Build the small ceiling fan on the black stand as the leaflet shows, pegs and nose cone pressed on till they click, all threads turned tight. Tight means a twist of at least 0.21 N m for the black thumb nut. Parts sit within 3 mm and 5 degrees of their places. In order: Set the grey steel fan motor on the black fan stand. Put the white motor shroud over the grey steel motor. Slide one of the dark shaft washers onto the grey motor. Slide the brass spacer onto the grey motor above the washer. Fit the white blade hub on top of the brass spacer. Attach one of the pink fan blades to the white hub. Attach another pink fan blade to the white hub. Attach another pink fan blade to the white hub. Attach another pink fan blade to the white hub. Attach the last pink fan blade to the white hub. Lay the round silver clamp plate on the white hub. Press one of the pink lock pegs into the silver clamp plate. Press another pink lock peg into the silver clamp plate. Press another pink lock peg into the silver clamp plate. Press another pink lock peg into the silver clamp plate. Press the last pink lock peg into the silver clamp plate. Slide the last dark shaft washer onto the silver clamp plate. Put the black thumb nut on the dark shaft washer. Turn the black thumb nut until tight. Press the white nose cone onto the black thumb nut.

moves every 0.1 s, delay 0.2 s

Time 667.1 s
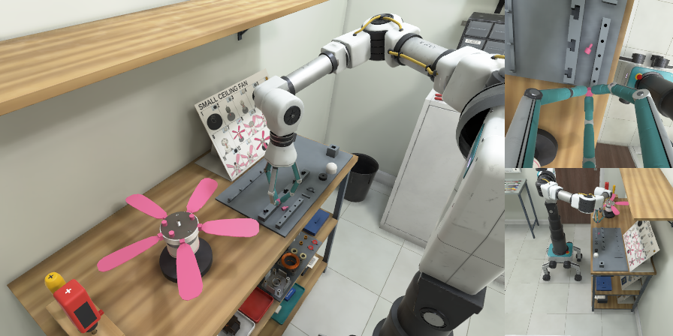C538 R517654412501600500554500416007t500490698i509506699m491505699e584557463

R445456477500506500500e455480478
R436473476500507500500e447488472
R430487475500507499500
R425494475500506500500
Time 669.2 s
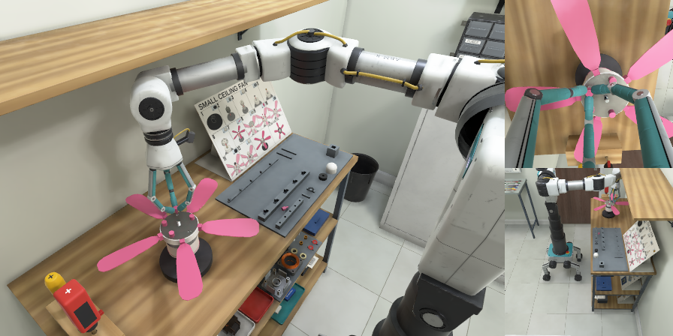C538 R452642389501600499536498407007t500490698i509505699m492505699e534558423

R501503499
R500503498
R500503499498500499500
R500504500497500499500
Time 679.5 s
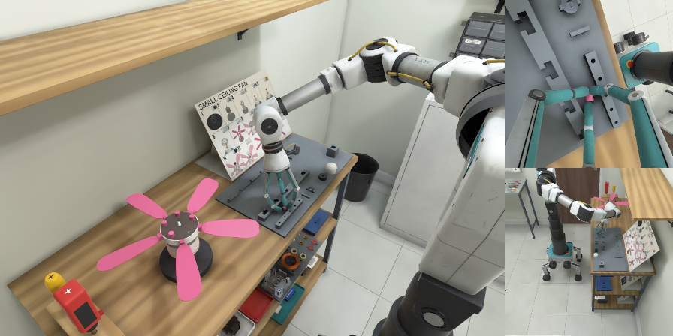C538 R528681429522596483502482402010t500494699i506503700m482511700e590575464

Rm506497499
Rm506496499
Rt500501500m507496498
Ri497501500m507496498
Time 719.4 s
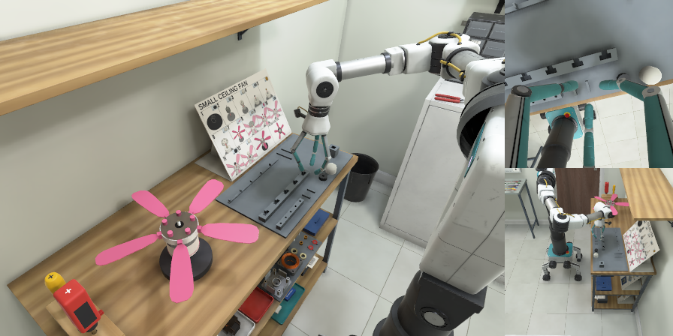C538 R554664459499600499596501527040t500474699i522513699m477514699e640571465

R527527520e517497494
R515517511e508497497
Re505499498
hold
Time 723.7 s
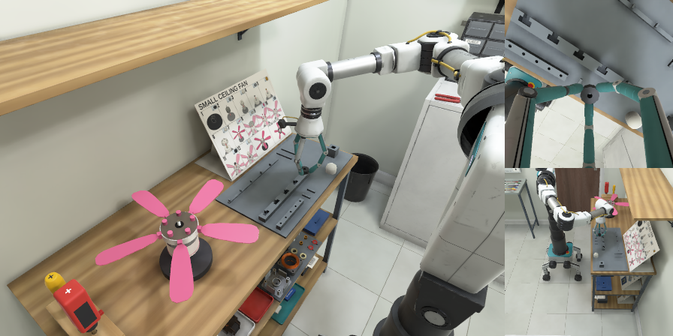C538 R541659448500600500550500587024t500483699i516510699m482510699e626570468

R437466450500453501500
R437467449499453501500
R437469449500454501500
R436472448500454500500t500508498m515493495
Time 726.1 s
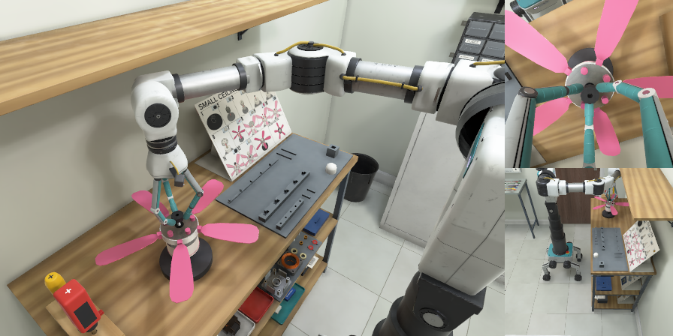C538 R456641380501600500400501498025t500483699i516511699m483511699e534565423

R500503499
R500504498
R500504498
R501504498
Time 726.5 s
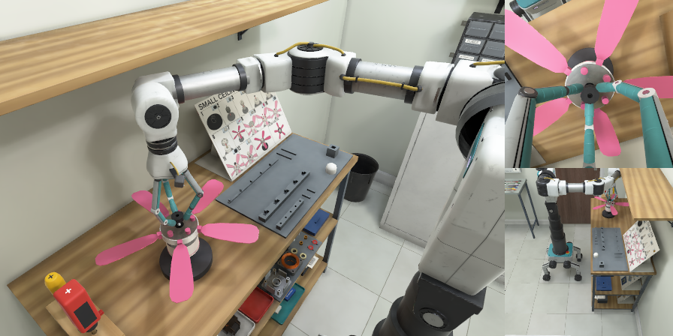C538 R456641380501600500400501498025t500483699i516510699m483511699e534566423

R501504498
R501505499
R501505499
R500504499
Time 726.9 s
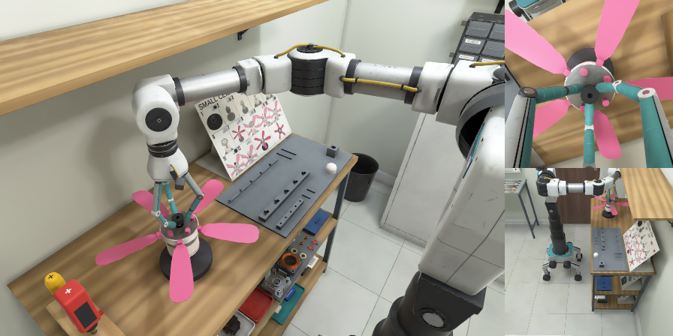C538 R456643380500600500400500498025t500483699i516510699m483511699e534567423

R500502498
hold
hold
hold
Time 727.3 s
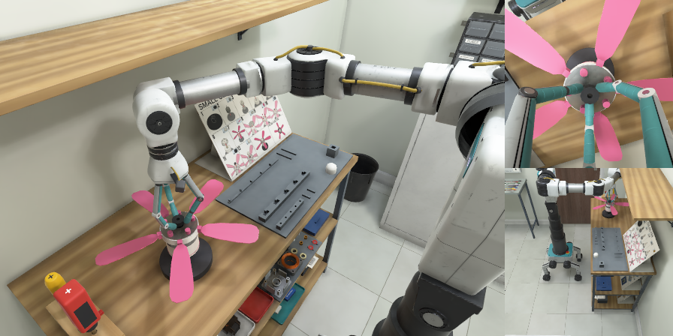C538 R456644380500600500400500498025t500484699i516510699m482511699e534567423

R501500498500506500500
R501499498500516500500
R500500498500536500500
R500500497500556499500t500506499i484495495
R499500497501571499500
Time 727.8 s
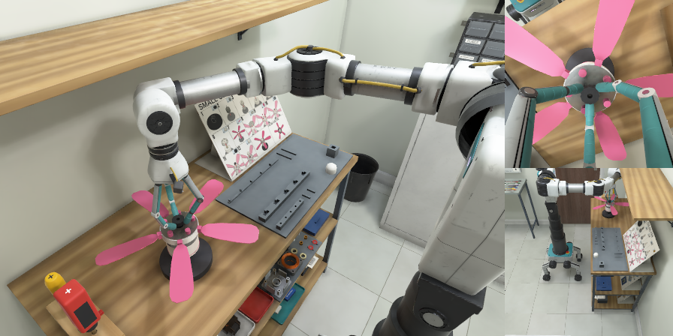C538 R456644380500600500400500507024t500484699i516510699m483512699e534567423

R499500497501578499500
R499500498501580500500
R499500498501581500500
R499500499501581500500
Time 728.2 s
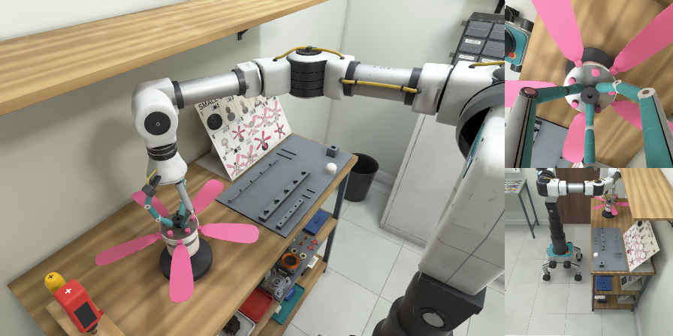C538 R456644380501600500431501573025t500484699i516510699m483512699e534568422

R499500499501581500500
R499500499501581500500
R499500500501581500500
R499500500500581500500t500506498i484496495m515491495
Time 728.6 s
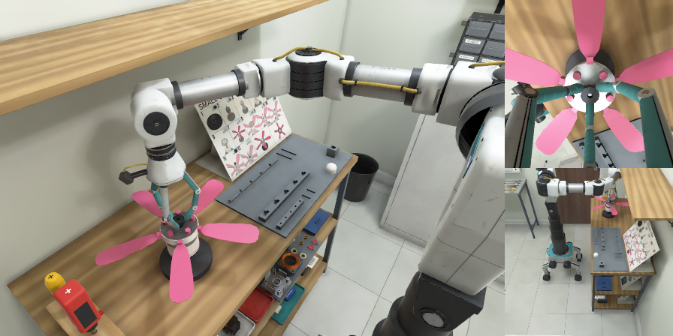C538 R455644380501600500523500597025t500484699i516510699m483512699e533568422

R500500500500582500500
R500500500501582500500
R501500500501581500500
R501500500501581499500
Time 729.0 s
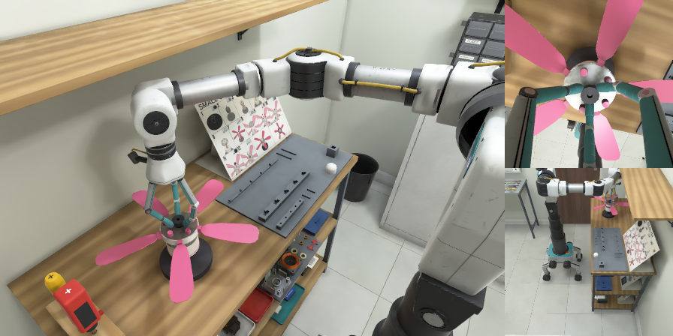C538 R455644380501600499585500553025t500483699i516510699m483511699e534568422

R501500500500581500500
R501500500500581500500
R502500500501581500500
R502500499501581499500
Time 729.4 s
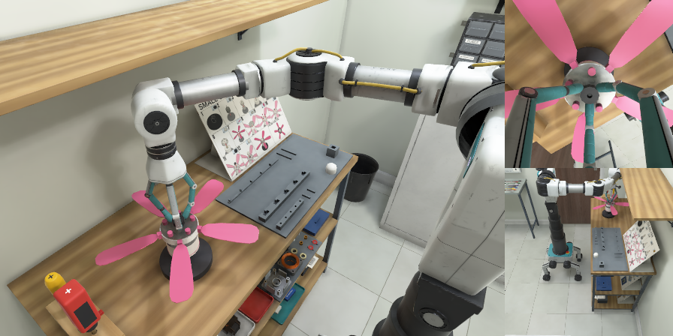C538 R455645381501600500595499468025t500483699i516510699m483511699e534568422

R502500499501582499500
R502500498501582499500
R502500498501582500500
R502500498501581500500
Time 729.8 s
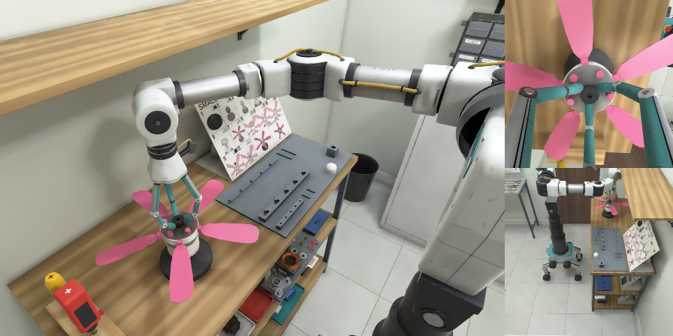C538 R456645381501600500536500407025t500483699i516510699m483511699e534569422

R502500498501578500500
R502500498500563500500
R501500498500545500500
R501499498500526500500
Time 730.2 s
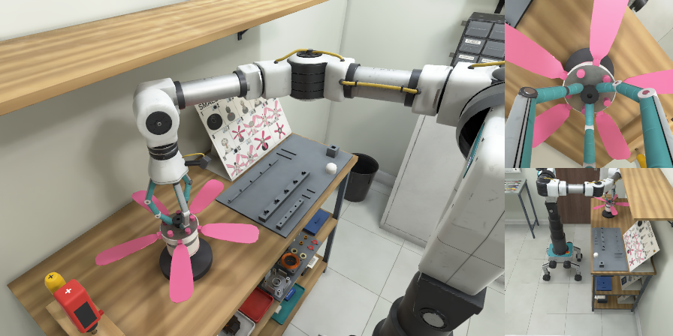C538 R456645381501600500452500412025t500483699i516510699m483511699e534569423

hold
hold
hold
hold
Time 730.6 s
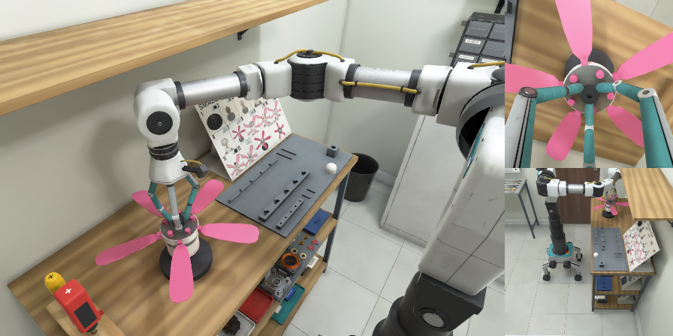C538 R456645381501600500427500431025t500483699i516510699m482511699e534570423

hold
R501500499500498500500t500503499i492498498m508496498
R501500499500496500500t500501500i500500501m501500500
R501499499500490500500t500499500i501500500m499500500
R500498498500482500500t500498500i501501500m499501500
R500497498500463500500t500497500i502501500m499501500
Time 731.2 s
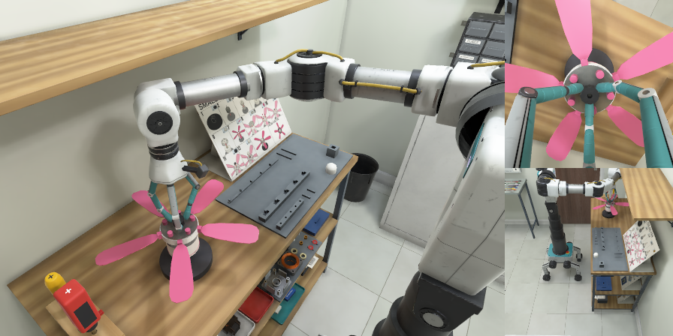C538 R456645381500600500428500430026t500483699i516511700m482512700e535570423

R500497498500444500500t500497500i502501500m499501500
R500497499500429500500
R500498499500422500500t500498500m500499500
R500499499500420500500t500498500i501500500
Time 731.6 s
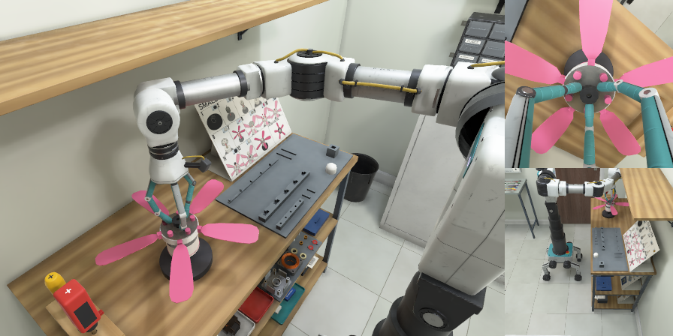C538 R456644380501600500464500407032t500479699i519512700m479513700e534569423

R501499498499419500500
R501499498499419500500
R500499498499418500500
R500499499499418501500
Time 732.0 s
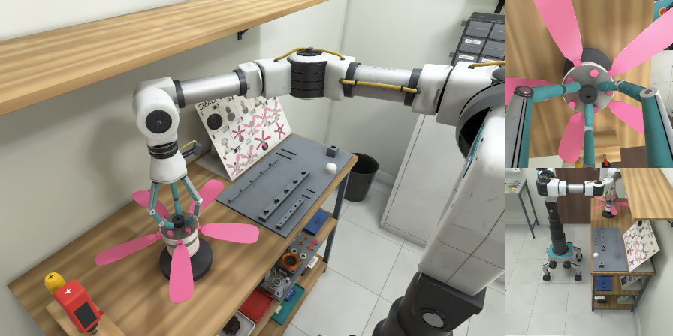C538 R456644381501600500538500407033t500477699i520512700m479512700e534568423

R500499498499418501500
R501499498500419501500
R501499499500419501500
R500499499500419500500
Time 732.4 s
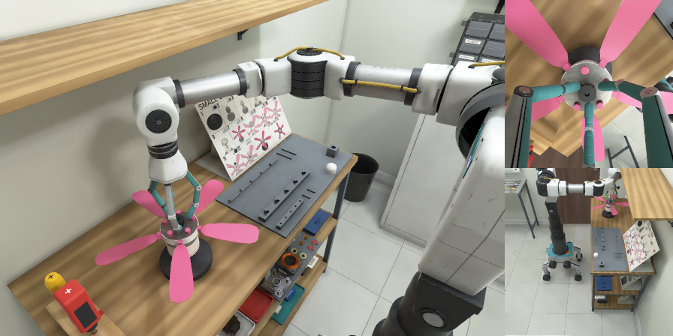C538 R456644380501600499598499482034t500477699i520512700m479512700e534568423

R500499499500419500500
R500499499499419500500
R501499498499418500500
R501499499499418500500
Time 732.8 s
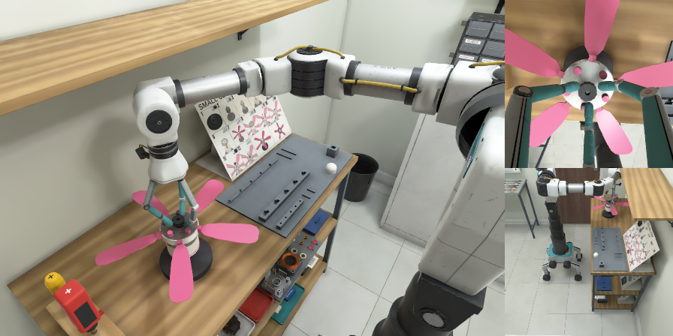C538 R456644381501600500583499556034t500477699i520512700m480512700e534567423

R500499499499418501500
R500499499499419501500
R500499498500419501500
R501499498500419500500
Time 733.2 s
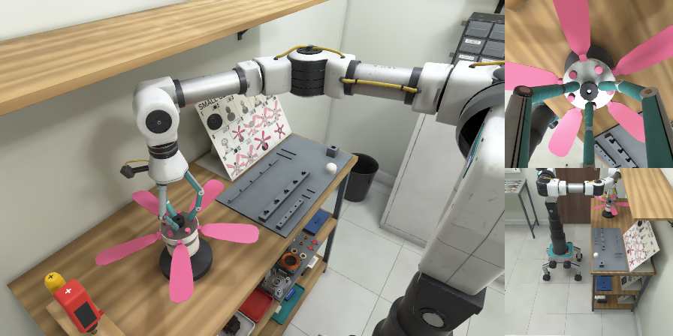C538 R456644381501600500509500600034t500477699i520512700m480512700e534567423

R501499498500418500500
R500500498500418500500
R500501499499421500500i500499500
R500501499499437500500
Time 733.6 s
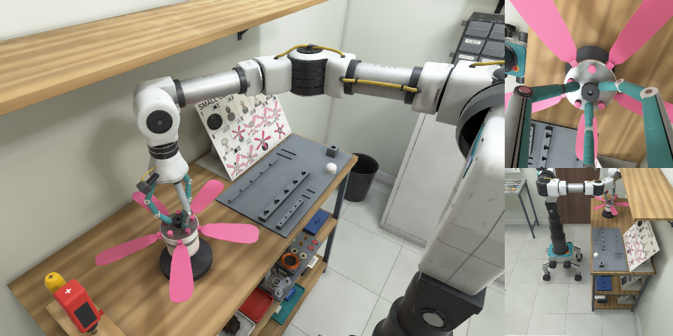C538 R456644380501600500429500570034t500477699i520513700m480512700e534567423

R501501499500455500500
R501501499500475500500
hold
hold
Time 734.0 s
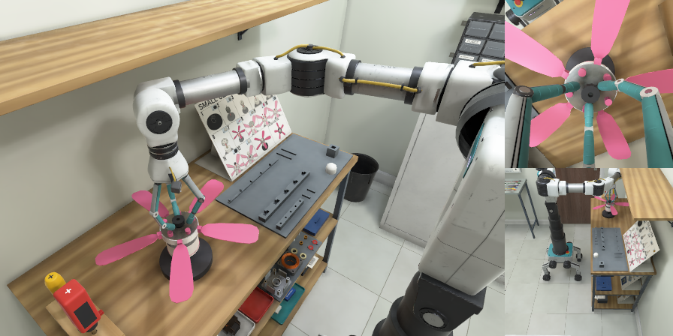C538 R456645381501600500400501500034t500477699i520512700m480512700e534567423

R500499498
hold
hold
hold
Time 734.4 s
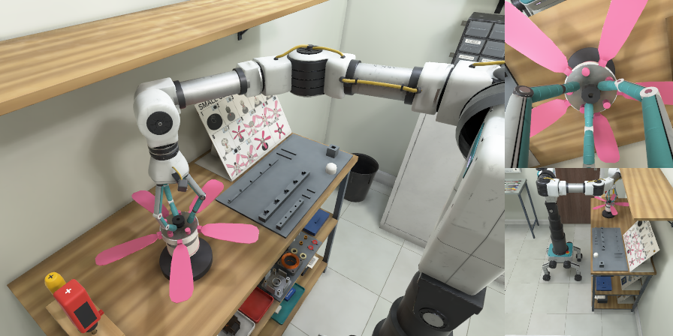C538 R456645380501600500400501493034t500477699i520512700m480512700e534567423

R500498499500501500500t500502500i497498500m503498500
R499497498500504500500t500504500i495497500m505497500
R498496498500509500500t500504500i495497500
R498495498501518500500t500504500i499500499m501500499
R499496498501537500500t500504500m501500499
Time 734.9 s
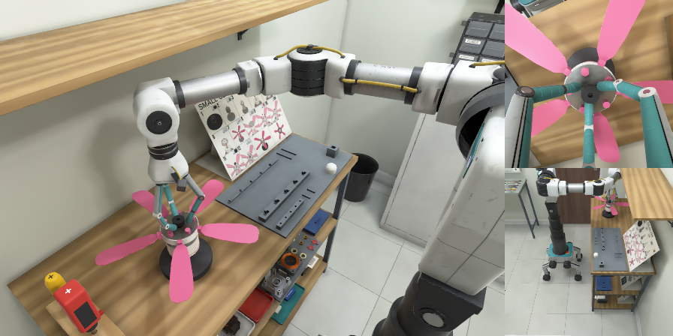C538 R456644380501600499400501497028t500481699i518510700m482510700e534567423

R500497498501557500500t500501500i495498499m504498499
R500498498501571500500t500506498i489494497m509494497
R500499498500578500500t500509497i486492496m512492496
R500499498500580500500
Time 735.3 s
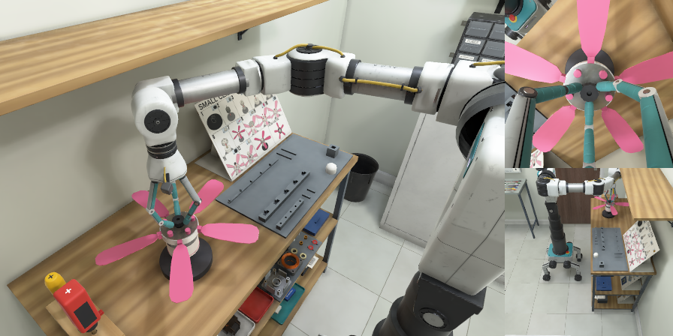C538 R456644380501600500407501537026t500481700i518510700m483510700e534566422

R501499498501581500500t500509497
R501499498501581500500m512492496
R500499498501582500500t500509497
R500499499501582500500i486492495
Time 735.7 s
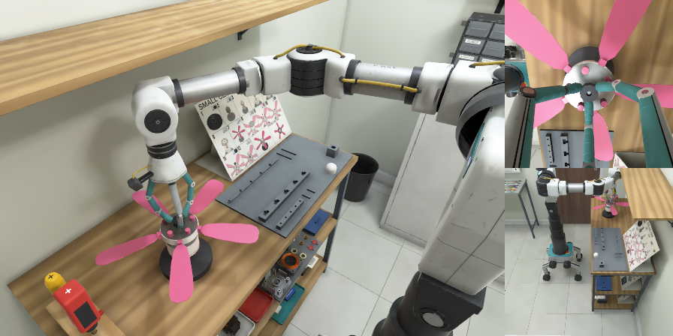C538 R456644380501600500468501595025t500482699i517509700m484510699e534567422

R501499499500582500500t500510497
R501499498500582500500m512491496
R501499498500581500500
R501498498501581499500i485492495m513491496
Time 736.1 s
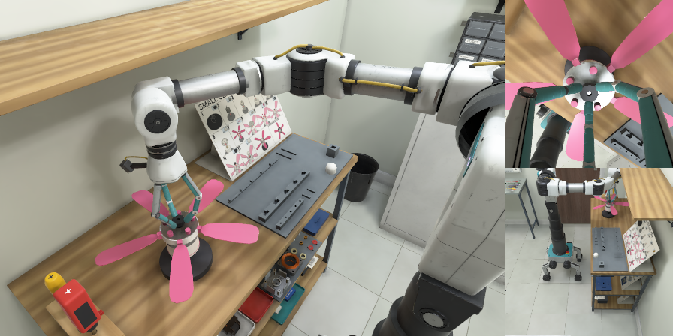C538 R455644380501600500553500585024t500482699i517509700m484510699e534567422

R500499498501581499500t500511497
R500499498501582499500t500512496m513491495e498505497
R500499499501582500500i484491494
R501499499501582500500
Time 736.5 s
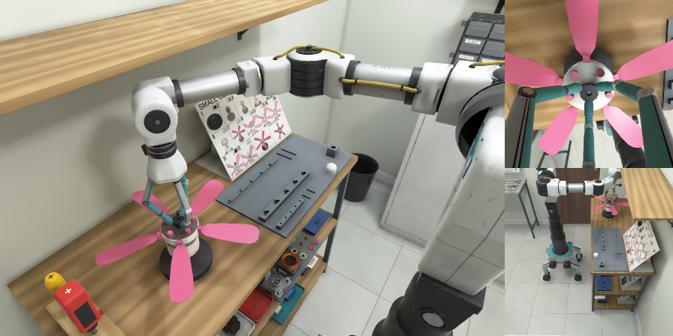C538 R455644380501600500599499513024t500482699i517509700m484509700e534567422

R501499499501582500500m513490495
R501499498501582500500i483491494m514490495
R500499498501581500500
R500499498501581500500
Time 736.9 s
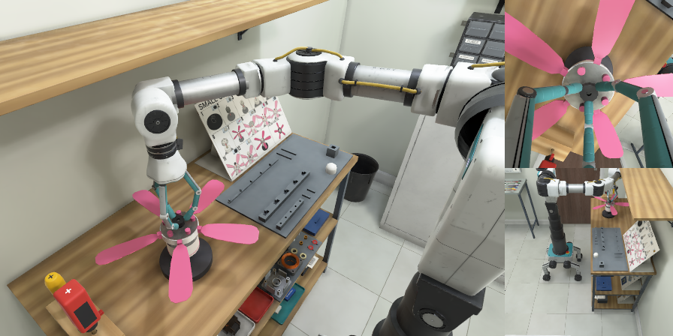C538 R456644380501600500572499431024t500481699i517508699m484509699e534568422

R500499498500581500500
R501499498500582500500
R501499499500579500500
R501499498501564499500
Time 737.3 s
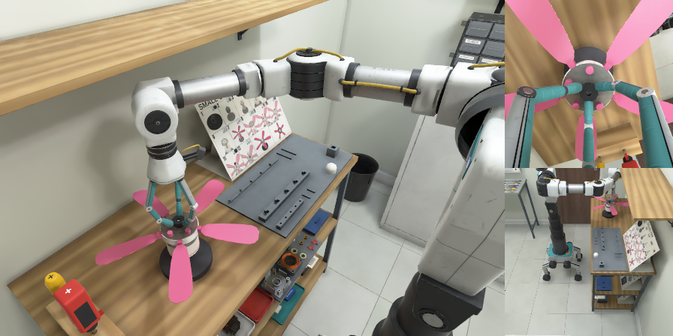C538 R455644380500600500492500400024t500481699i517508700m484509699e534569422

R500499498501545499500t500513496i485491495
R500498498500526499500
R501498498500512500500t500511497i488492496m512492496
Rt500509497i489493496m509493496
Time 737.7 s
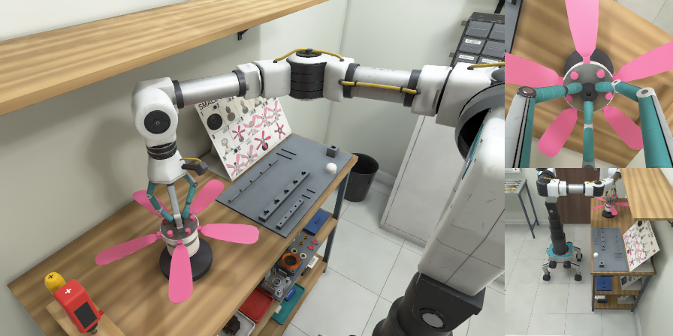C538 R455644380501600500432501427024t500481699i516508700m484509700e534569422

R501499499
Rt500511497i488492496m511492496
Rt500512496i486491495m513491495
Rt500510497i489493496m511493496
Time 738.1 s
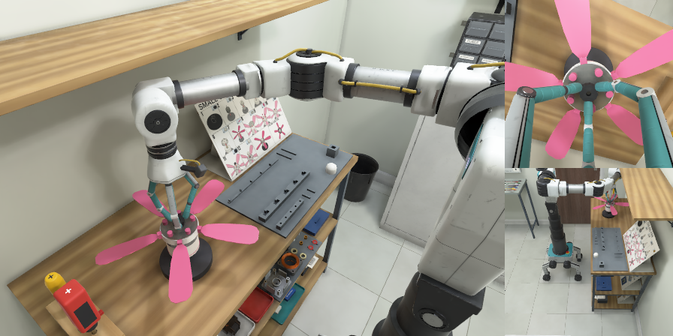C538 R456644380501600500427500431024t500481699i516508700m483509699e534569422

R500498498500499500500t500503499i496498499m504498499
R500498498500496500500t500499500i501500500m499500500
R500498498500491500500t500498500i501501500m499501500
R501497498500482500500t500498500i502501500m498501500
R501497499500463500500t500498500i502501500m498501500
R501497499500443500500m498501500
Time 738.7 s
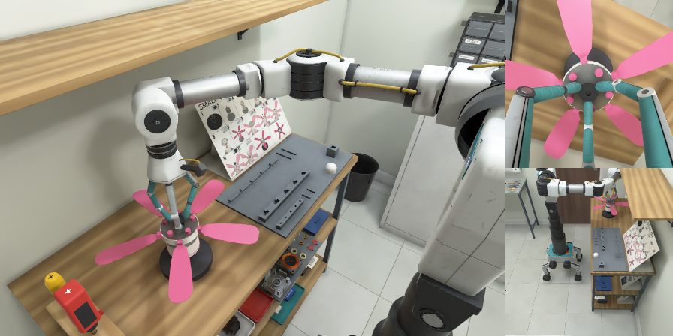C538 R455644380501600499430500429028t500479699i518509700m482509700e534569422

R500498499500429500500i502501500m499501500
R500498499500422500500i501501500
R500498498500420500500m500501500
R500499498499419501500
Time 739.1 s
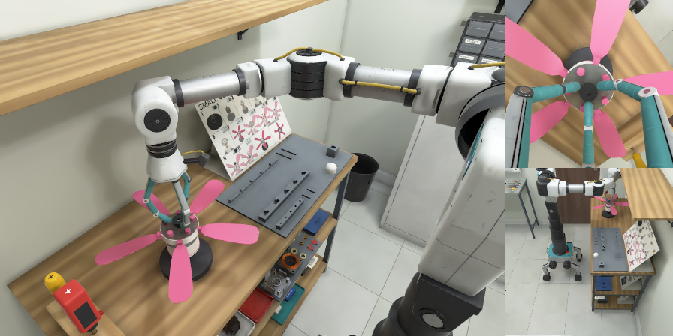C538 R456643380501600500484500401033t500477699i520511700m480511700e534568422

R500499498499419501500
R500499499499419501500
R500499499500419500500
R500499499500418500500
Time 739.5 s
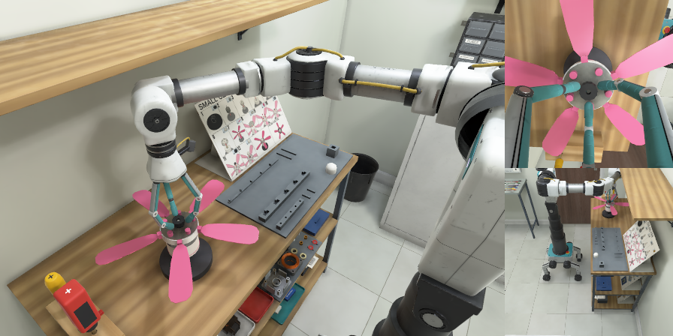C538 R456643380501600500557499418033t500477699i520511700m480511700e534568422

R501499498500418500500
R501499499499418501500
R501499499499419501500
R500499499499419501500
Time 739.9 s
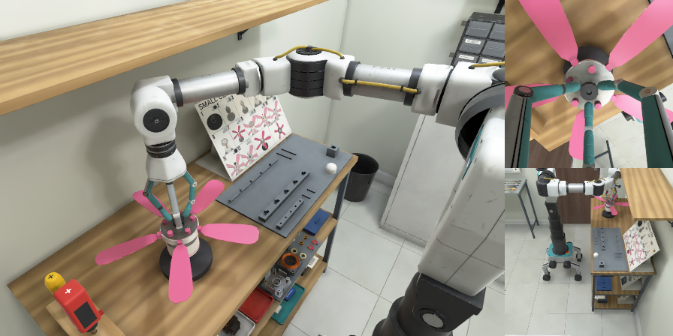C538 R455643380501600500600499492033t500477699i520511700m480511700e534567422

R500499498500419500500
R500499498500419500500
R501499498500418500500
R501499499499418500500
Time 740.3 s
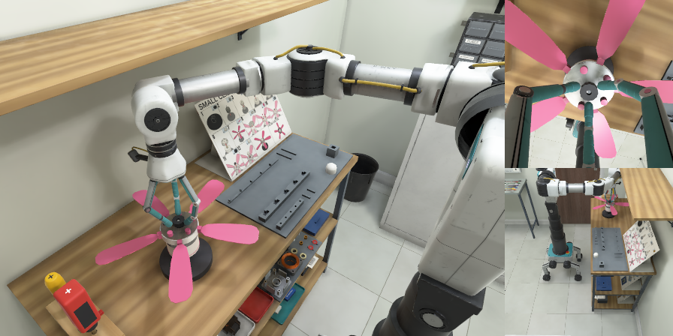C538 R455643380501600500569500572033t500477699i520511700m480511700e534567423

R501499499499418500500
R500499499499419500500
R500499498499419500500
R500499498499419501500
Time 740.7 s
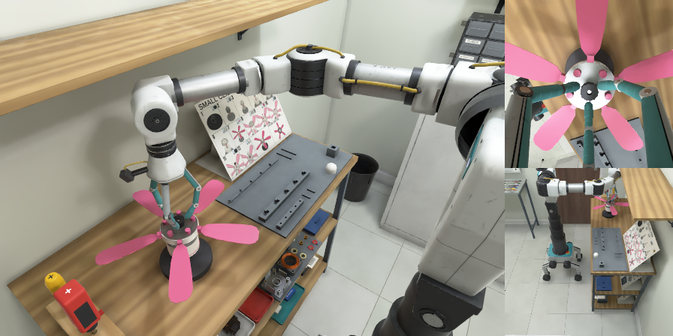C538 R456643380501600500487500599033t500477699i520511700m480511700e534567422

R500500498500419501500
R501501499500421501500
R501501499500436500500
R501501499500455500500
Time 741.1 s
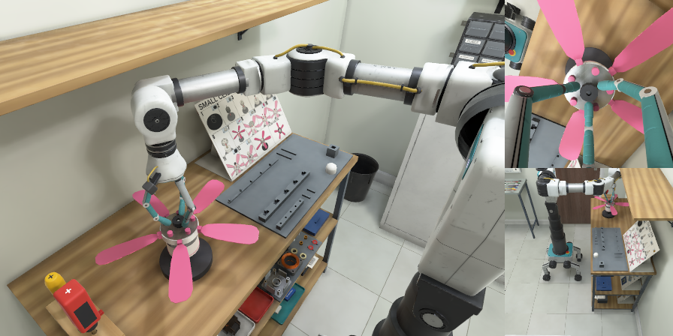C538 R455643380500600500410501544033t500477699i520511700m480511700e534566423

R500501499500475500500
R500500498500488500500
hold
hold
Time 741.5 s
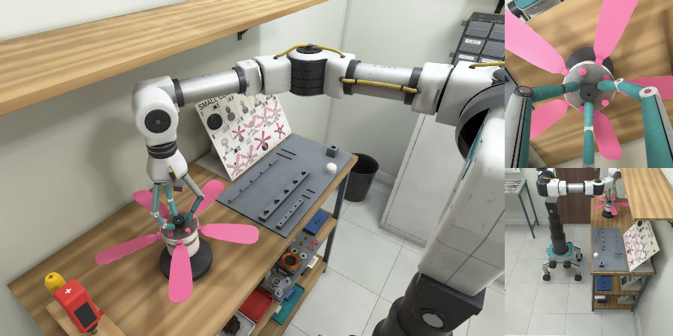C538 R456644380500600500400500497033t500477699i520511700m480511700e534567423

hold
hold
R501499499500502500500t500504500i494497499m505498500
R501499499500504500500
R501499499500510500500t500504501m505497500
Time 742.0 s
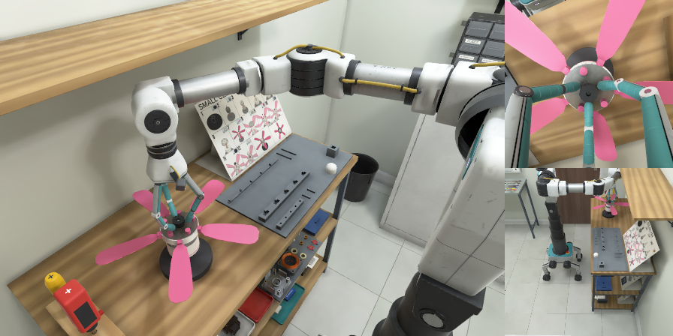C538 R455644380501600500400501494033t500477699i520511700m480511700e534567422

R501499499500518500500t500501500m503498499
R501499499501537500500t500506498i491495497m509494497
R500499498501556500500t500510496i485492495m514490494
R500499498501571499500t500511496i482492494m515489494
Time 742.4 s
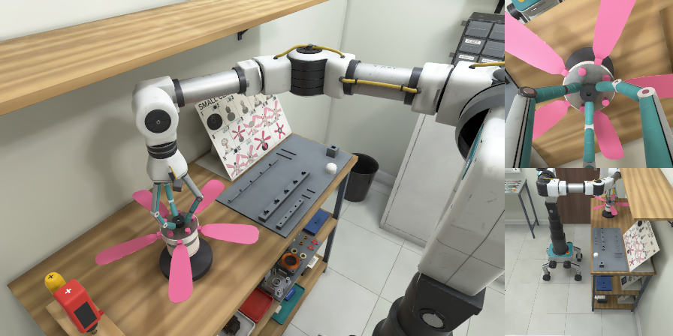C538 R456644380501600499400501506027t500480700i517509700m483511700e534567423

R500499498500578500500
R501499498500581500500i483493494m514489494
R501499499501581500500
R501499499501581500500i483494494
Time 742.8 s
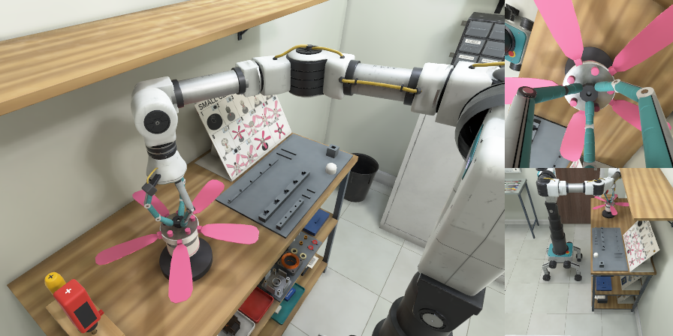C538 R455644380501600500439501579024t500482699i516508699m484511699e534567423

R501499498501581499500
R501499498501582500500
R501499498500582500500
R501499498501582500500
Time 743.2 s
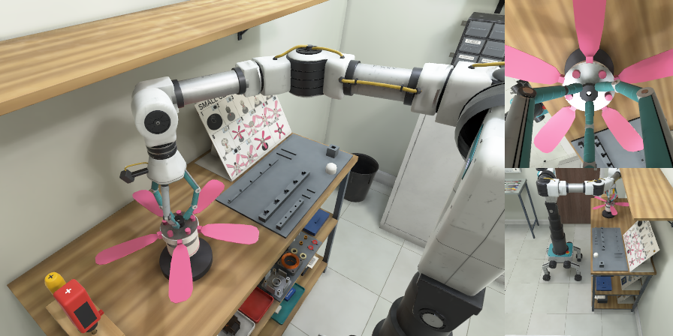C538 R456644380501600500512500599024t500482699i516508699m484510699e534567423

R501499498500582500500
R501499498501582500500
R500499498501582500500
R500499498501581500500
